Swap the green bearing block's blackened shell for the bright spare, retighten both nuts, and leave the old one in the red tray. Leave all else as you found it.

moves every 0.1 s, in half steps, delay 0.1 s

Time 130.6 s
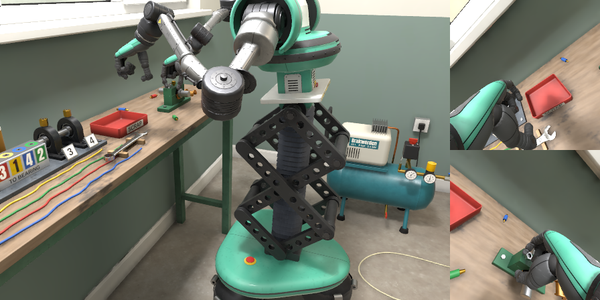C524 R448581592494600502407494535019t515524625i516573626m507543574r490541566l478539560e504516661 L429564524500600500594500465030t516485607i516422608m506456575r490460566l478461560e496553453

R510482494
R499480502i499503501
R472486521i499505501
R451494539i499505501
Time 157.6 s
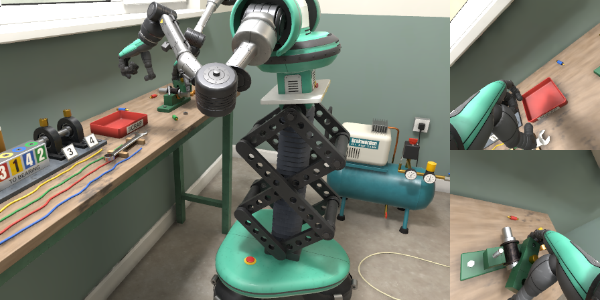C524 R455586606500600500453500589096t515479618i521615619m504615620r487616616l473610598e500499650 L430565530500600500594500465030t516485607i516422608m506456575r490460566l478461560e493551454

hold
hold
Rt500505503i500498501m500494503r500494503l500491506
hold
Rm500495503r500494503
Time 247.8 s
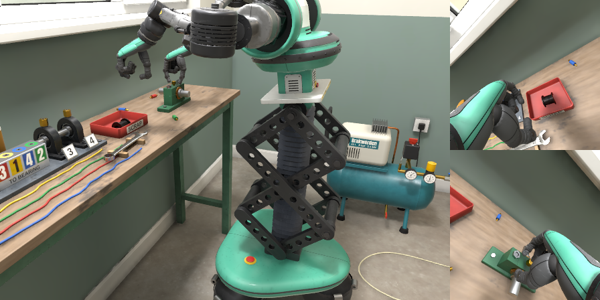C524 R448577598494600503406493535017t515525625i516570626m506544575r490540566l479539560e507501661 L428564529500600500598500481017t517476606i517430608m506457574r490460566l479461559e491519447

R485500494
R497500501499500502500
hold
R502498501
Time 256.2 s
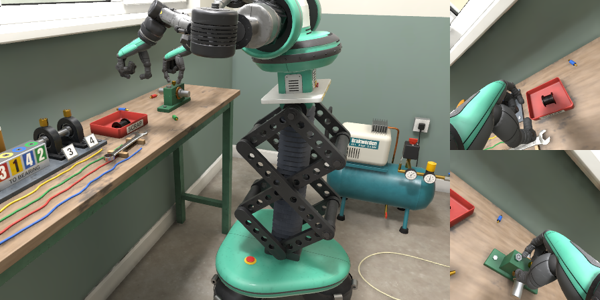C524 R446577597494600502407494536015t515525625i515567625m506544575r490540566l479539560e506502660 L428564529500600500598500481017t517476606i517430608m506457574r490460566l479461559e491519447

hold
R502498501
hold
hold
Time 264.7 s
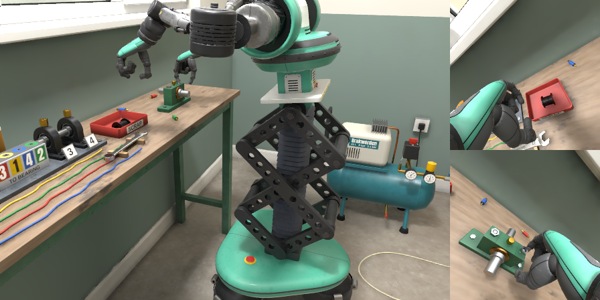C524 R457581613494600503408493538025t515524625i512585626m506544575r490540566l479539560e519504674 L428564530500600499598500481017t517476606i517430608m506457574r490460566l479461559e491519447

R471500491i505468495
R481498517i500497499
R500500528i498510503
R508500527i498513503
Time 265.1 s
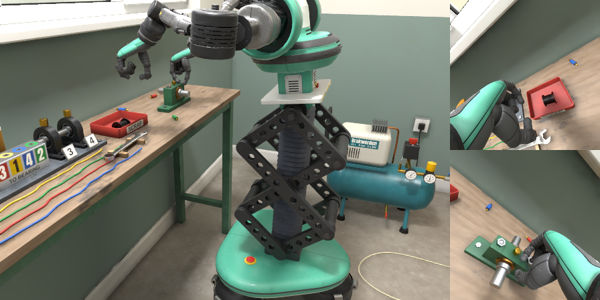C524 R453581611495600503407494535011t515524625i517558623m506544575r490540566l479539560e516504671 L428564528500600500598500481017t517476606i517430608m506457574r490460566l479461559e492519447

R507500520i498510502
R511502522i498507501
R515502515i498501500
R518500508i499498500
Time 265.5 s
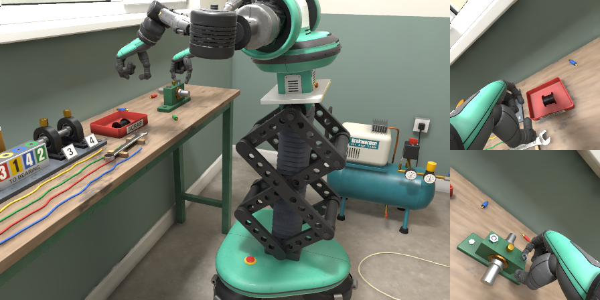C524 R454581615494600502407494535020t515524625i515574626m506544575r490540566l479539560e521504675 L428564529500600500598500481017t517476606i517430608m506457574r490460566l479461559e491519447

R519500499i499496499e503494499
R517500491i500493499
R514498487i500492499
R517492491i501489499
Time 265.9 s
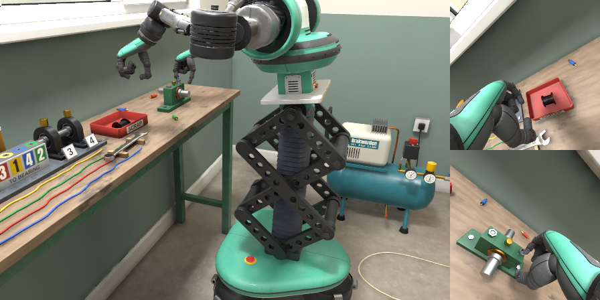C524 R457581616494600503407494536022t515524625i513578626m506544575r490540566l479539560e521503675 L428564529500600500598500481017t517476606i517430608m506457574r490460566l479461559e491520447

R521486496i502486498
R516480495i502484498
R501478494i502487498
R464484498i501499500
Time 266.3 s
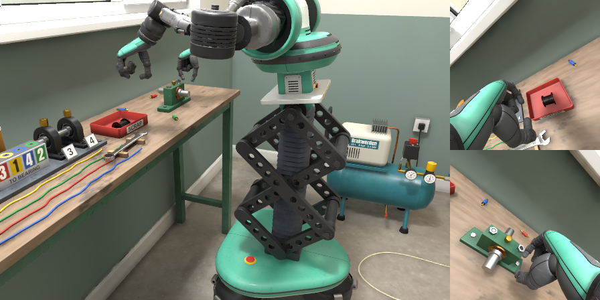C524 R460578615494600502407494535015t515524625i515565625m506543574r490540566l479539560e523502676 L428564529500600500598500481017t517476606i517430608m506457574r490460566l479461559e491520447

R437492502i500505501
R451500502
R481500501
hold
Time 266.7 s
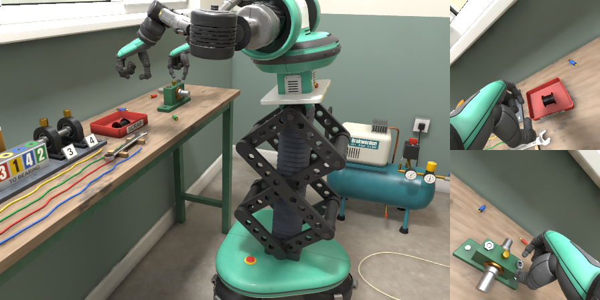C524 R450577615495600502407494535016t515524625i516568625m506544575r490540566l479539560e520502674 L428564529500600500598500481017t517476606i517430608m506457574r490460566l479461559e491520447

hold
hold
R502500485
R504504472
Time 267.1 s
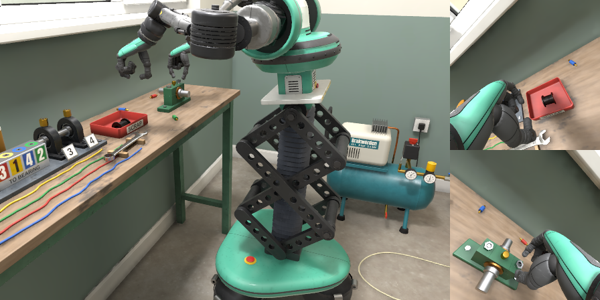C524 R451577615494600502407494535017t515524625i515568625m506544575r490540566l479539560e520502674 L428564529500600500598500481017t517476606i517430608m506457574r490460566l479461559e491520447

R504516477
R502526492
R508520507
R515506515
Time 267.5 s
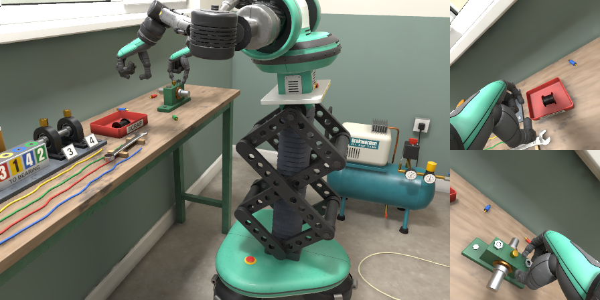C524 R451581611494600502407494535017t515524625i515568625m506544575r490540566l479539560e516503671 L428564529500600500598500481017t517476606i517430608m506457574r490460566l479461559e491520447

R514500517
R510500515
R510500515
R514500512i499497499
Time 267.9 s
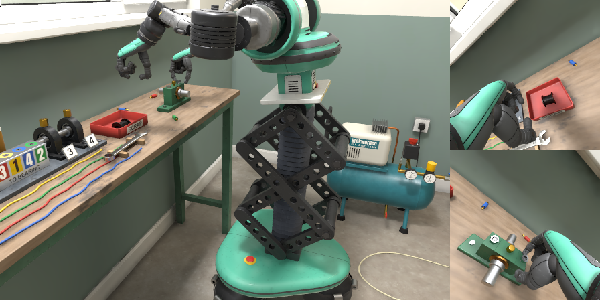C524 R453581614494600502407494535019t515524625i515572626m506544575r490540566l479539560e519504674 L428564529500600500598500481017t517476606i517430608m506457574r490460566l479461559e491520447

R517500507i499495499
R519500499
R518500492i501492499
R517500486i501490499
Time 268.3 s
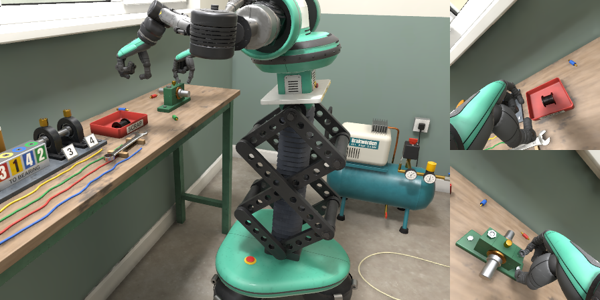C524 R456581616494600502407494536020t515524625i514575626m506544575r490540566l479539560e521504675 L428564529500600500598500481017t517476606i517430608m506457574r490460566l479461559e491520447

R517500478i502488499e490490490
R518498469i502486498e484492487
R505498459i503482497
R488500452i504477497
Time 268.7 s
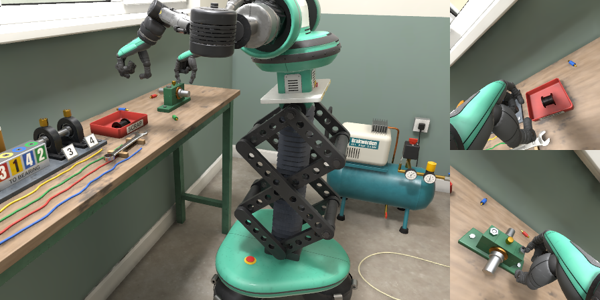C524 R458581615494600503408493538024t515524625i512583626m506544575r490540566l479539560e520503674 L428564530500600500598500481017t517476606i517430608m506457574r490460566l479461559e491519447

R471498461i505472496
R472500489i505468495
R484498516i501492498
R502500529i499508502
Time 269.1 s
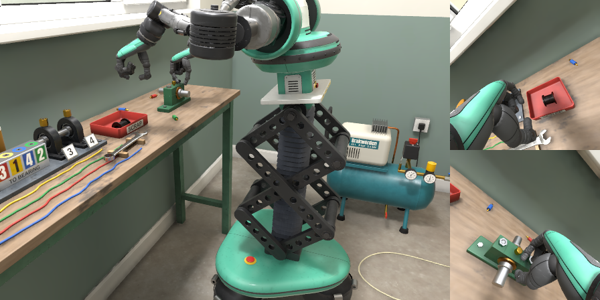C524 R452581609495600503407494535011t515524625i517556622m506544575r490540566l479539560e515503671 L428564528500600500598500481017t517476606i517430608m506457574r490460566l479461559e491519447

R508500527i498513503
R506500522i498512503
R507500524i497513503
R510500526i496515503
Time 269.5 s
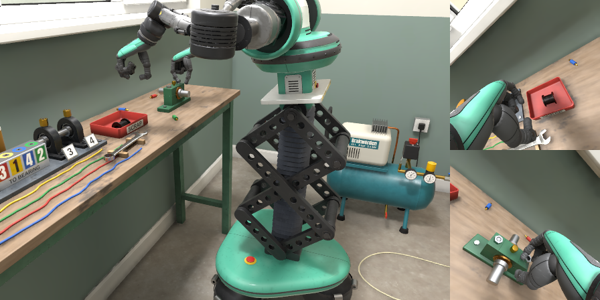C524 R454581612494600501406494534012t515524625i518560623m506544575r490540566l479539560e519504673 L428564528500600500598500481017t517476606i517430608m506457574r490460566l479461559e492519447

R513502526i495516503
R516502525i494516502
R515502522i493515501
R514504517i492513500
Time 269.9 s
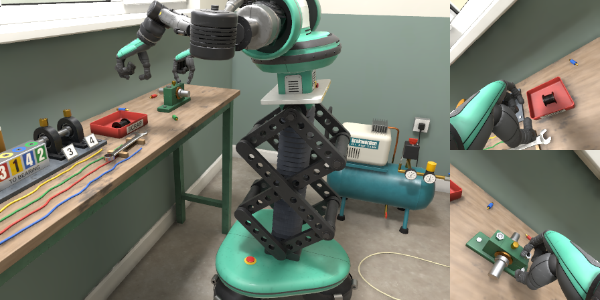C524 R456581611494600501405494532016t515524625i519568626m506544575r490540566l479539560e520504675 L428564528500600500598500481017t517476606i517430608m506457574r490460566l479461559e492519447

R515504511i491511500
R516504504i491508500
R501502494i491504499
R484502488i492500499
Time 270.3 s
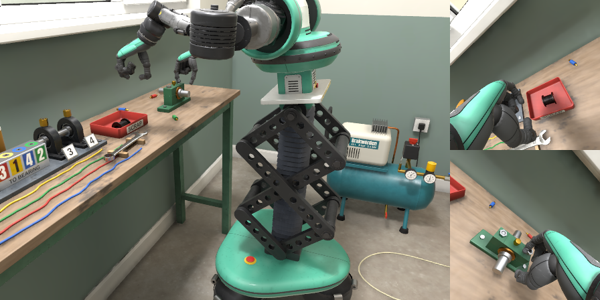C524 R459581610494600501406494533022t515524625i516578627m506544575r490540566l479539560e520504674 L428564529500600500598500481017t517476606i517430608m506457574r490460566l479461559e491519447

R469502499i494498499
R462500511i496497499
R479498521i497495499
R501498523i500493499
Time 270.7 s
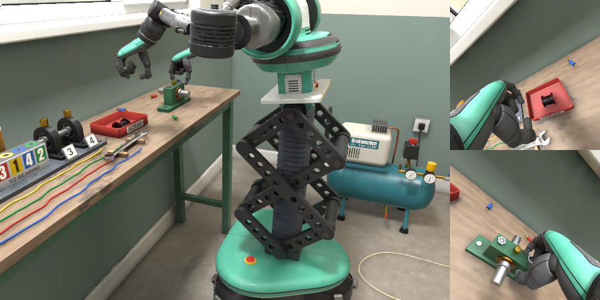C524 R453581611495600502407494535021t515524625i513576626m506543575r490540566l479539560e516504671 L428564529500600500598500481017t517476606i517430608m506457574r490460566l479461559e491519448

R508498523i501494500
R508500518i501496500e514492508
R510502515i501495500e512492507
R513500510i501495499e513496510
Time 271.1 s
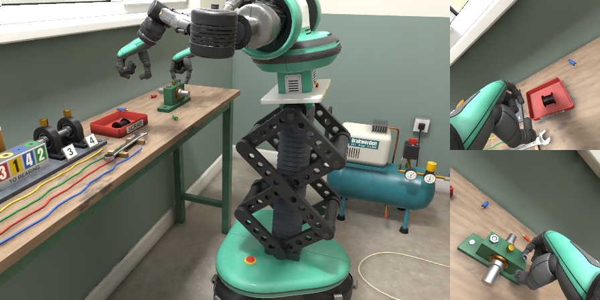C524 R454581615494600502407494535019t515524625i515573626m506543574r490540566l479539560e519504674 L428564529500600500598500481017t517476606i517430608m506457574r490460566l479461559e491519447

R516500504i501493499
R519500499
R518502492i501491498
R518500485i501489498
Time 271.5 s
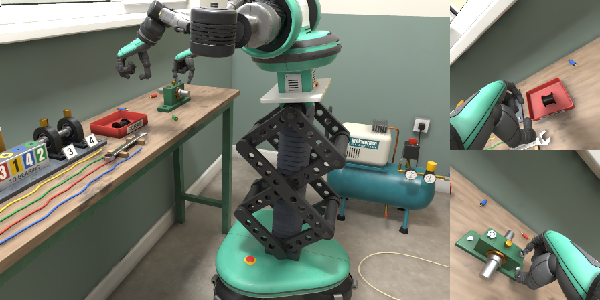C524 R456581616494600502407493536020t515524625i515576626m506544575r490540566l479539560e521503675 L428564529500600500598500481017t517476606i517430608m506457574r490460566l479461559e491519447

R520500477i501487498
R519500470i502484498
R506500460i503480497
R488500452i504476496
